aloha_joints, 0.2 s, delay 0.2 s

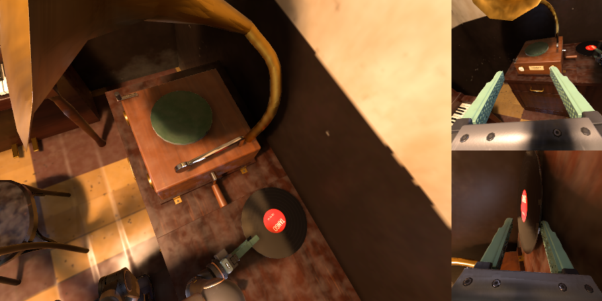R joints 151 103 117 92 -17 -91 88, 53 -687 37, 18 -96 -21, -4 21 -98, 48. L joints 59 32 -26 141 -104 72 12, 335 -6 481, 35 -89 -29, -93 -30 -18, 80. Torso joints 369. Camera 140 -521 819, 29 -27 -92, -44 -89 12
[1.024, 0.552, -0.453, 2.458, -1.822, 1.264, 0.203, 1.00, 2.641, 1.800, 2.045, 1.602, -0.289, -1.589, 1.543, 0.60, 0.369]

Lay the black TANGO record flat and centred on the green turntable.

[1.025, 0.551, -0.453, 2.458, -1.822, 1.264, 0.204, 1.00, 2.643, 1.795, 2.047, 1.583, -0.285, -1.564, 1.546, 0.60, 0.369]
